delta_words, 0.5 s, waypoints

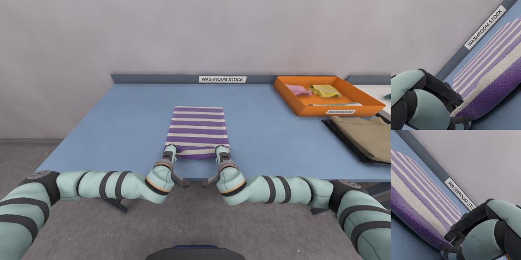R 95 472 302, 1 87 49, 2 -49 87, 6, tips 13 30 104, 17 48 105, 4 48 105. L -88 472 307, 2 87 49, -2 49 -87, 7, tips 13 -29 104, 18 -48 105, 4 -49 105. Base. Head 0 34. Camera 1295, 0 72 69, 100 0 0

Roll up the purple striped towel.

R up 11 away 9 tipnear 15 tipleft 1 close 1t500500500i500499499m500499500 L up 11 away 9 tipnear 14 open 1t501500500i499500500m499500501 B500500500 E500499
